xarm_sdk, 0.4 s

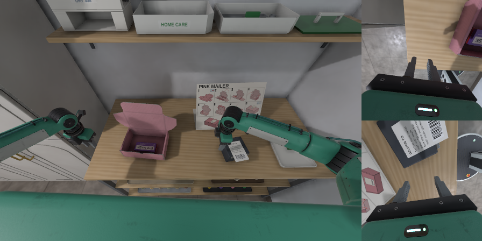R 493 -189 132, 0 1 -100, -100 1 0, 64. L 446 471 147, -1 0 -100, -9 -100 0, 28. Base. Head 2 52. Camera 130 4 777, 61 2 -79, 4 -100 0
right.set_servo_cartesian([493.2, -188.8, 132.2, -180.0, 0.4, -90.8])
right.set_gripper_position(495)
left.set_servo_cartesian([445.5, 471.1, 147.1, 179.8, 0.4, -5.0])
left.set_gripper_position(219)
base.move(0.0, 0.0, 0.0)
head.move(2.2, 52.1)

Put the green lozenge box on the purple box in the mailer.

right.set_servo_cartesian([516.4, -314.5, 131.2, -180.2, 0.4, -89.9])
left.set_servo_cartesian([445.5, 470.7, 147.4, 179.8, 0.4, -5.0])
head.move(2.3, 52.0)
